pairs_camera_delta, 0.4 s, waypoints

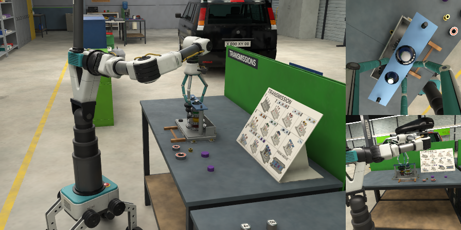R 99 -68 1786, 1 95 31, -97 8 -21, 60, tips 0 -47 199, 25 18 198, -26 18 198. Base. Camera 665, 0 -95 -32

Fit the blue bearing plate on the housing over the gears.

position x=-1 y=+3 z=+1 rotation rx=+0.0 ry=+0.0 rz=+0.2 grip=+7 thumb thumb_x=+0 thumb_y=-4 thumb_z=+0 index index_x=+3 index_y=+1 index_z=+0 middle middle_x=-4 middle_y=+2 middle_z=+0 | base forward=+0 left=+0 turn_left=+0.0
